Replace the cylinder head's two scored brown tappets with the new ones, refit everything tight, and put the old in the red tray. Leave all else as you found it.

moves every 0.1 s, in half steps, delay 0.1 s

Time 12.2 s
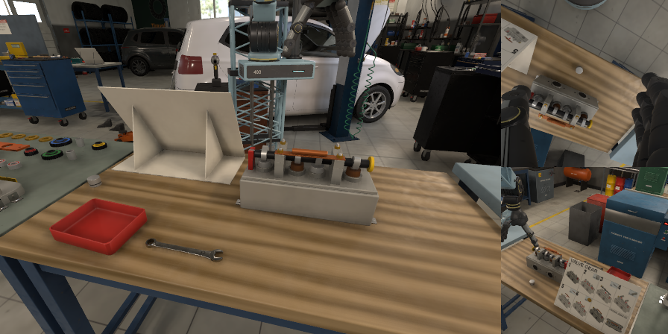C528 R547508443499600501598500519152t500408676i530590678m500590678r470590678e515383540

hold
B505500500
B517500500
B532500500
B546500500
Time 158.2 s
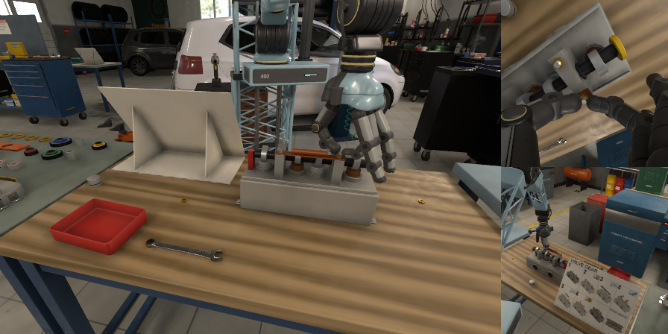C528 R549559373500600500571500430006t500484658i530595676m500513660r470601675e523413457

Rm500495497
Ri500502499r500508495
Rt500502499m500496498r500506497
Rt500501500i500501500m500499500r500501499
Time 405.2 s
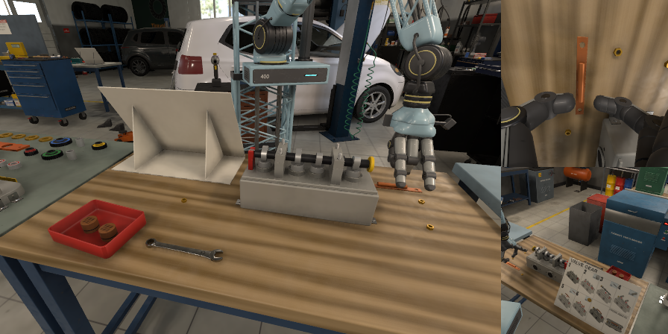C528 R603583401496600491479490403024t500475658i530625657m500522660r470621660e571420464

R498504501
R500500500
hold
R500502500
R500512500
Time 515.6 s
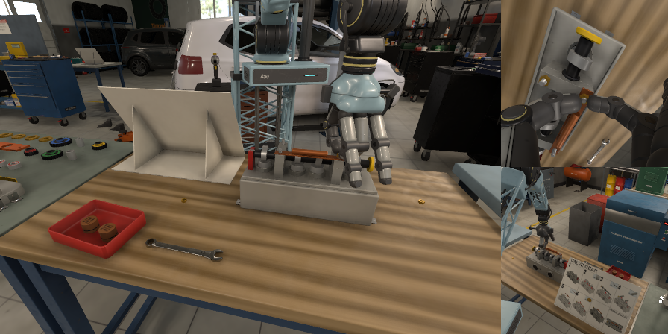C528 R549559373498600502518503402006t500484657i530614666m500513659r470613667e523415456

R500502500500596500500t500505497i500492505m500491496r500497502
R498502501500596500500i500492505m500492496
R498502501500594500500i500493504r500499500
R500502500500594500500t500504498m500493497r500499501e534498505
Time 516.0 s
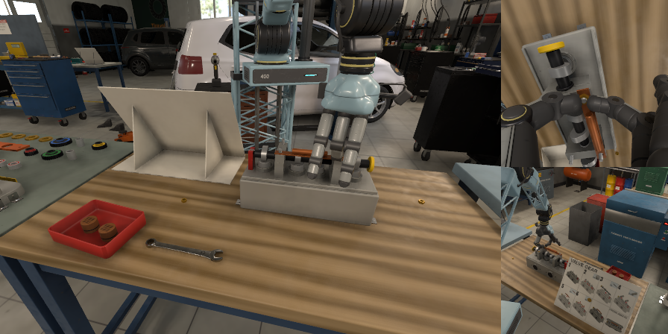C528 R549559373501600503444503417006t500484658i530602673m500513659r470608670e531414457

R500502500501594502500i500497501r500497502
R500502500501588502500i500498501r500496502
R500502500500556500500i500497501m500494497r500498501
R500502500500522500500i500497501r500499501
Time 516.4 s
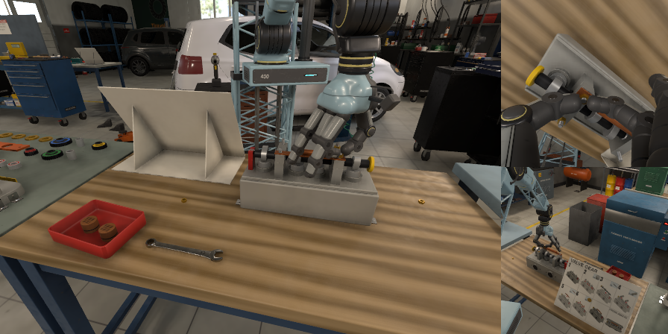C528 R549559373502600502406502467006t500484658i530598675m500513659r470604672e538413459

Rr500497502
Ri500498501r500498501
Rt500503498i500499500m500495498r500501499
Rt500501499i500501500m500498499
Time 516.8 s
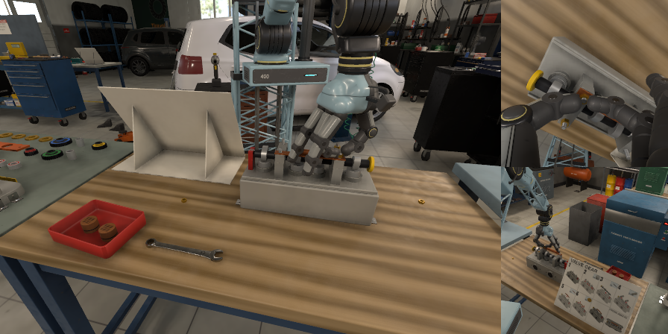C528 R549559373502600502404503471006t500484658i530595676m500513659r470602674e540413459

R500502500500496500500t500499500i500501500m500501500r500502499
R500502500500492500500
R500500500500482500500t500498500m500501500
R500500500500452500500t500498500m500502500
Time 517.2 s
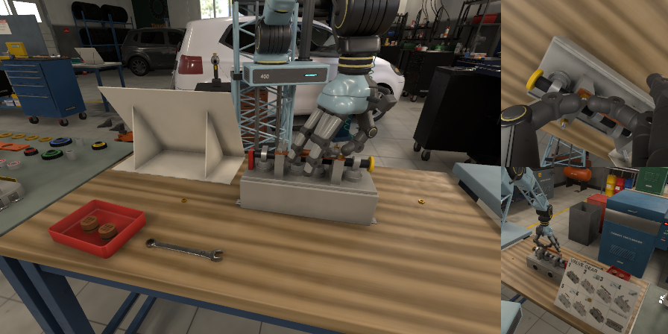C528 R549559373502600502406503467007t500483657i530596676m500514659r470605672e539413459

R500500500500422500500t500498500m500502500
R500500500498408501500t500498500i500507496r500505497
R500500500498406501500i500511494r500507495
R501498502500406500500i500516490r500510493
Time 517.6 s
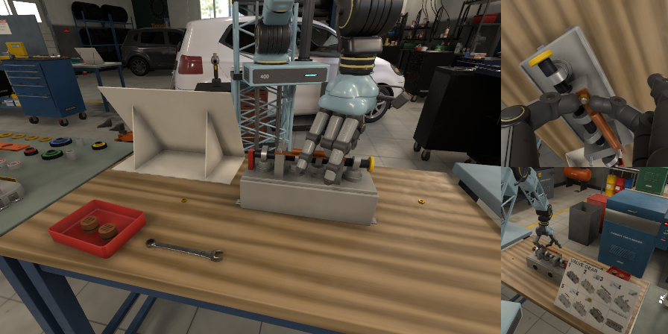C528 R549559373500600502436502423011t500481657i530599674m500516659r470608670e534414458

R500498500500406500500i500516490m500501501r500506496
R500500500500406500500i500515489r500514489e454504492
R501500502500406500500i500511491r500509492
R500500500500406500500i500507494
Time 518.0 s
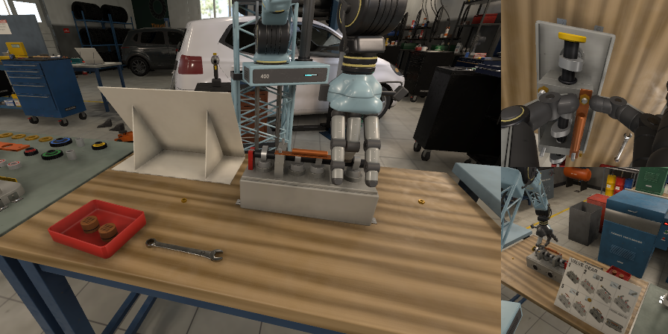C528 R549559373498600502498502400012t500481657i530618662m500517660r470619662e527414456

R500500500500406500500i500505496r500505496
R500500500500406500500r500505496
R498500501500412500500r500508493
R500500500500444500500r500504496
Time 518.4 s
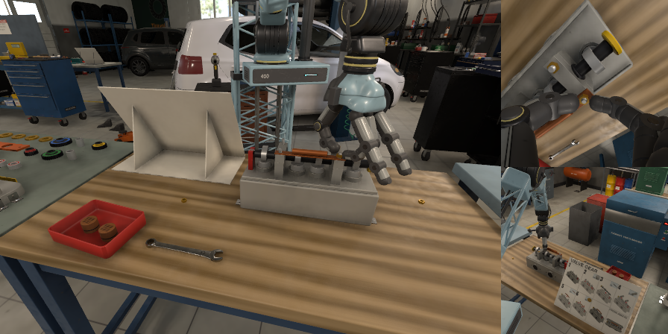C528 R549559373497600501561503421012t500481657i530625657m500517660r470622659e519415455

R500500500500478500500
hold
hold
Rt500502500m500498500
R500500500500502500500m500499500
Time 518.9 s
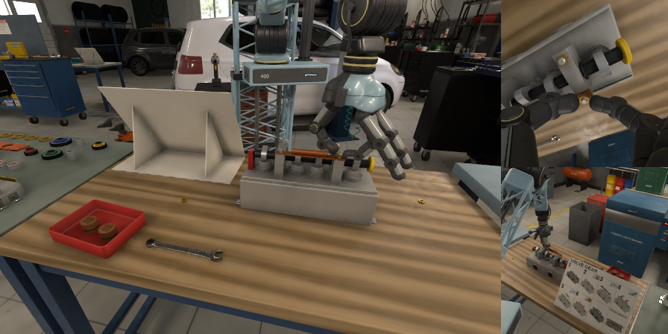C528 R549559373497600501574503433012t500481657i530625657m500517660r470625657e516416455

Rt500503499i500498502m500495497r500498502
R500500500500504500500t500501501i500501500m500499500r500500501
R500500500500506500500
R500500500500514500500t500503499i500498502m500495498r500497503
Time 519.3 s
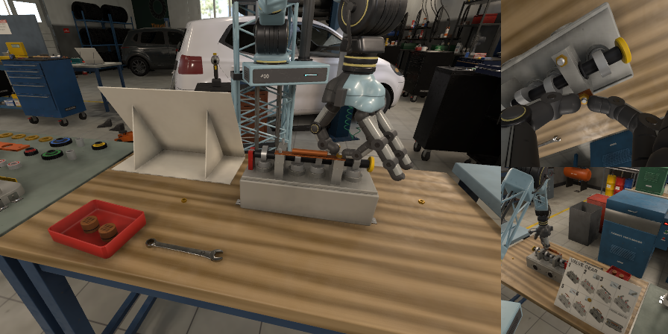C528 R549559373497600501572503431008t500483658i530625657m500514659r470625657e516416455

R500500500500544500500t500504498i500495504m500494497r500495504
R500500500500576500500t500503498i500494505m500495498r500495504
R500500500500592500500t500502499
R500500500500596500500t500503499i500494505m500495498r500494504
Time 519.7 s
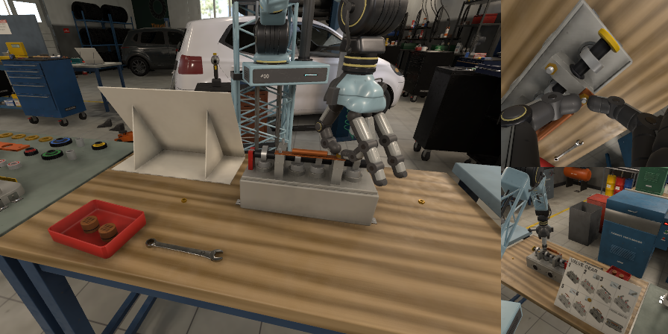C528 R549559373498600502542503409006t500484657i530620661m500513659r470619662e520415455

R500500500500596500500t500503498i500494505m500494497r500493505e531496505
R500500500500594500500t500504498i500494504m500493497r500492506
R500500500502594499500i500498502m500492497r500492505
R500500500502594499500t500505497i500498501m500492496r500492505
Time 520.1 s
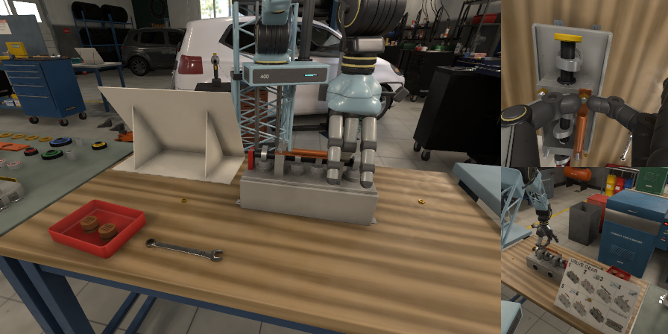C528 R549559373499600503475503403006t500484658i530612667m500513659r470612667e527414456

R501502502500594500500t500506497i500494504m500491495r500493504
R501502502500594500500m500491496r500492505
R501502502500594500500t500505497i500493505r500492504
R500502500500588500500i500494503m500492496r500493503
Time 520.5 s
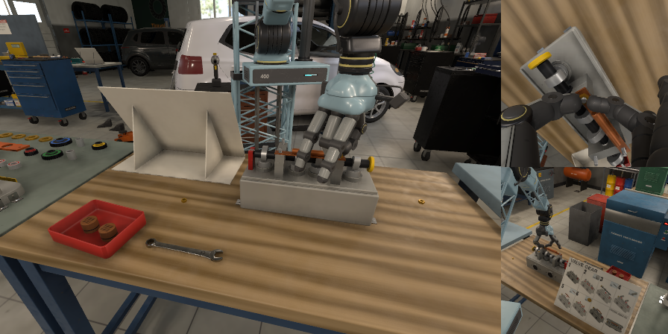C528 R549559373502600503420503440006t500484658i530608670m500513659r470602673e534413458

R500502500500558500500t500504498i500497502r500495502
Rm500493497
Ri500497501r500498501
Ri500499500
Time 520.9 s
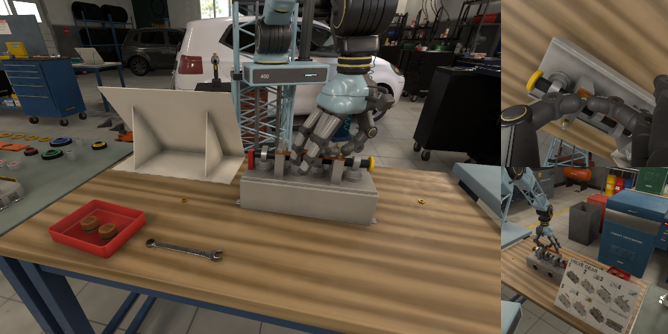C528 R549559373503600502404503471006t500484658i530604673m500513659r470596675e539413459

Rt500503499m500495498
Rt500501499i500503499m500498499r500501500
R502502499500496500500t500499500m500501500
R502502499500492500500
R500500500501482502500t500498500m500501500
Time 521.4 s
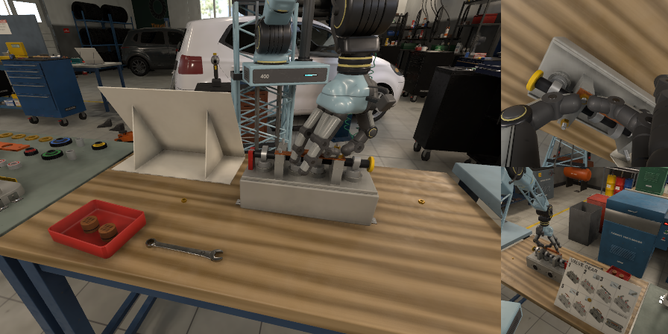C528 R549559373502600502405503470007t500484658i530605672m500514659r470597676e539413459

R501500502500452500500t500498500m500501500
R501500502500422500500t500498500m500502500
R500500500498408501500t500498500i500503498m500502500r500505497
R500500500498406501500
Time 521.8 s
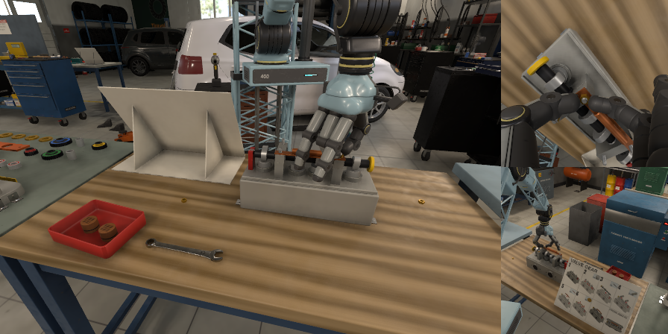C528 R549559373501600503424503435011t500482658i530604673m500515659r470597676e536413458

R500500500500406500500i500509493r500514492
R498498501500406500500i500513490r500516490e454504492
R500500500500406500500i500512491r500516490
R500500500500406500500i500511492r500513491
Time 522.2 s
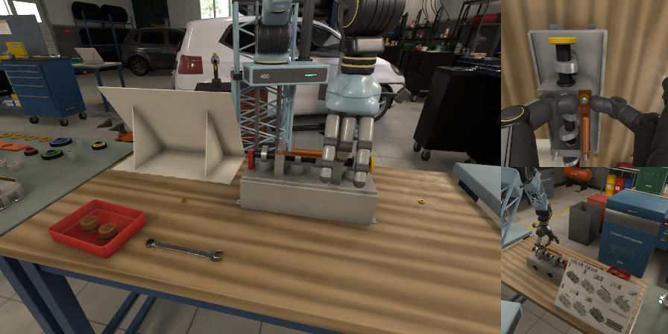C528 R549559373499600503473502404012t500481658i530612667m500517659r470610668e528414457

R500500500500406500500i500507494r500509493
R500500500500406500500
R500500500500406500500r500503497
R500500500500412500500
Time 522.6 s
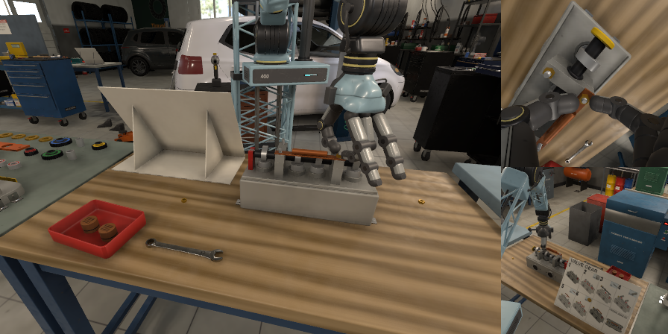C528 R549559373498600502539503408013t500481658i530623658m500517659r470623659e521415455

R500500500500444500500i500501499
R498498501500478500500r500503497
Rr500504496
R500500500
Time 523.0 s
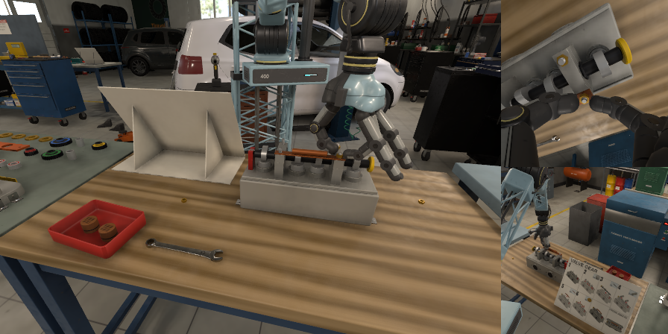C528 R549559373497600501574503433013t500481658i530624657m500517659r470622660e516416455

Rt500502500m500499500r500503497
Rt500505500m500496500
R501500502500502500500t500503499i500498502m500496498r500502498
Rt500500501i500501500m500500501r500504497
R500500500500502500500t500499500m500500501
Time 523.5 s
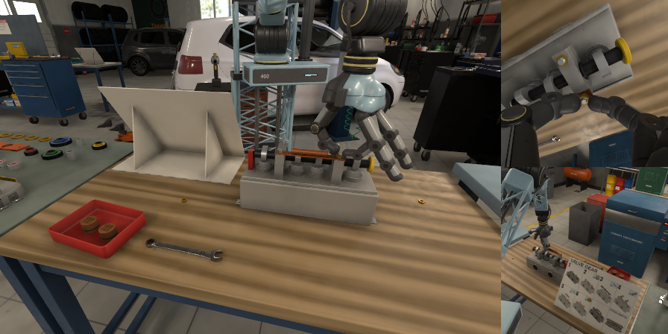C528 R549559373497600501574503432008t500483658i530624657m500515659r470621660e516416455

R500500500500506500500t500503498i500497503m500495498r500501499
R498500501500516500500t500507496i500493506m500488494r500495504
R498500501500544500500t500508496i500493506m500488493r500493506
R500500500500574500500i500492506r500492506
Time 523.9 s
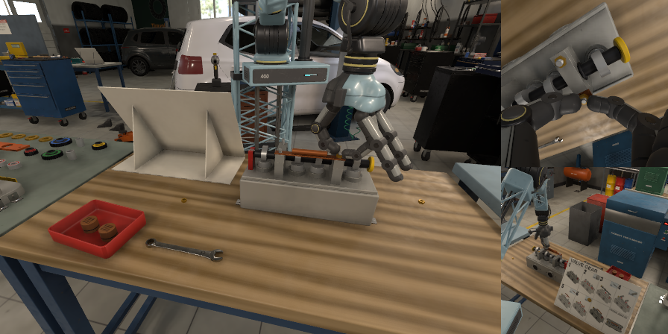C528 R549559373497600501570503428006t500484657i530622659m500513659r470622659e517416455

R500500500500592500500i500492506m500488494r500492506e532494504
R500500500500596500500t500506497i500492506m500489495r500492506
R498500501500596500500i500492505m500490495r500492505
R498502501500596500500t500505497i500492505m500491495r500492505
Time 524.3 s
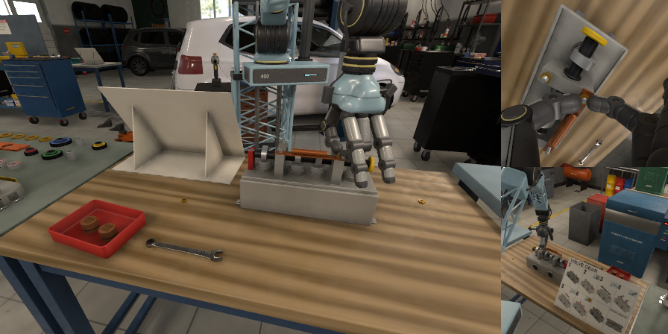C528 R549559373498600502518503402006t500484657i530612667m500513659r470612667e523415456

R498502501500594500500i500492505m500492496r500492505
R500502500500594500500i500492504r500492504
R500502500500594500500t500504498i500494503
R500502500500596500500i500496502m500493497r500496502
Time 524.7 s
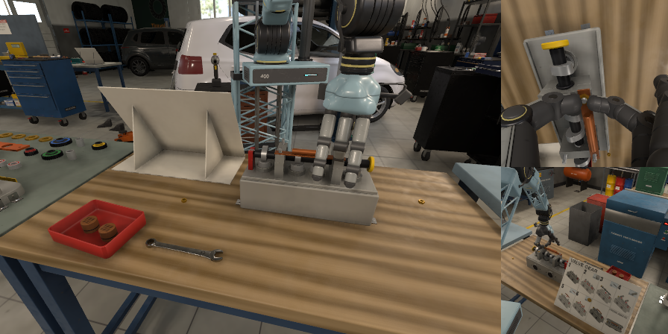C528 R549559373500600503452502412006t500484657i530602673m500513659r470602673e531414457

R500502500502594499500i500495502r500495502
R500502500502588499500
R500502500500556500500
R501502502500522503500
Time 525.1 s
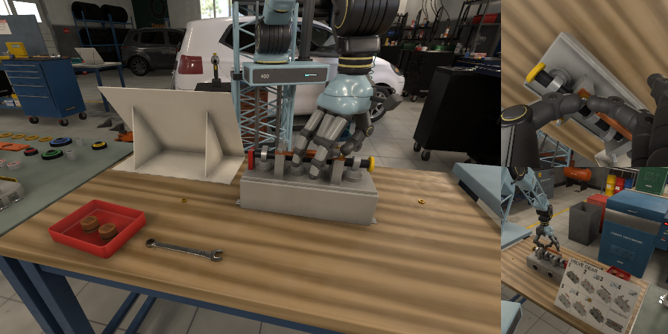C528 R549559373503600502408503461006t500484658i530596676m500513659r470596676e538413458

Rm500494497
hold
Rt500503499m500495498
Rt500501499m500498499
R500500500500496500500t500499500m500501500
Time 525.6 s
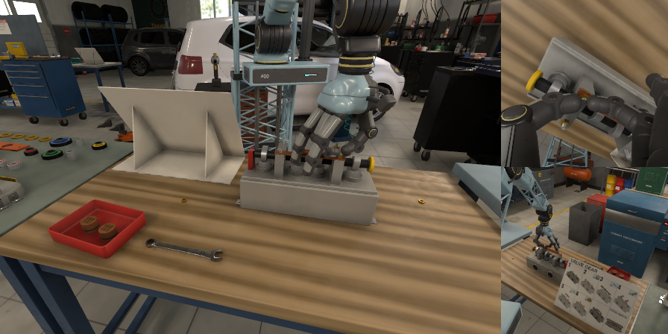C528 R549559373502600502404502471006t500484658i530595676m500513660r470595676e541413459

R500500500500492500500
R500500500500482500500t500498500m500501500e482500497
R500500500500454500500m500502500
R500500500500424500500t500498500m500502500
